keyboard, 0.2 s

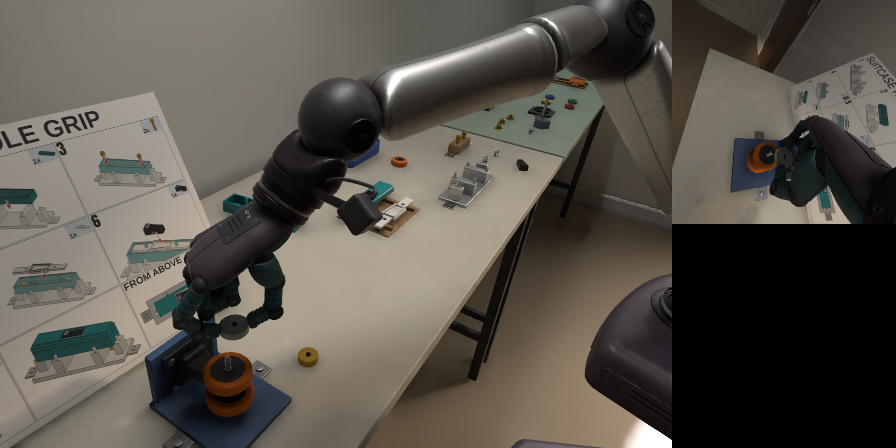R -81 359 369, 1 100 0, -90 1 -43, 14, tips 18 27 106, 17 67 108, 6 44 63, -10 42 57, -22 42 51. Base. Camera 1263, 3 52 85, 100 -7 0

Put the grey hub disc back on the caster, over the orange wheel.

> a2 f11 s4 x14 thumb -1 1 0
